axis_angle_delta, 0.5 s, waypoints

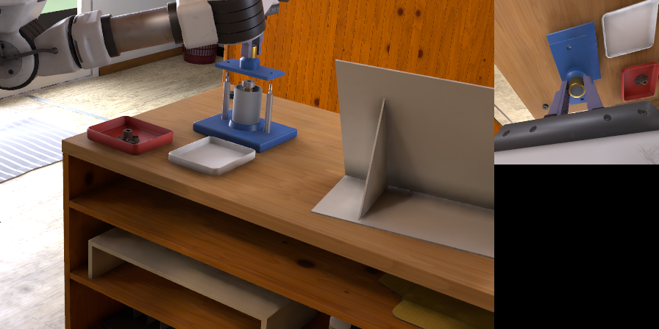R 751 144 188, 0 1 -100, -90 -44 0, 25. Base. Camera -37 -1320 608, 44 81 -38, 89 -45 7

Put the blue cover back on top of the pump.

position: 0.0 0.0 -0.5; rotation: -0.78 0.63 -0.03 0.5; gripper: 1.4
base: 0.0 0.0 0.0
